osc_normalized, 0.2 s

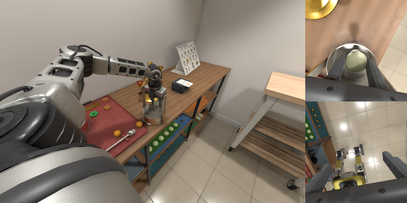R 370 -163 1253, 0 0 -100, 0 -100 0, 110. L 481 405 899, 17 2 -98, 17 -99 0, 43. Base. Head 45 38. Camera 101 61 1311, 56 56 -62, 71 -71 0

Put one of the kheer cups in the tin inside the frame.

[0.000, 0.000, 0.000, 0.000, 0.000, 0.000, -1.00, 0.005, 0.003, -0.126, 0.009, -0.009, -0.013, 0.26, 0.000, 0.000, 0.000, 0.000, 0.000]
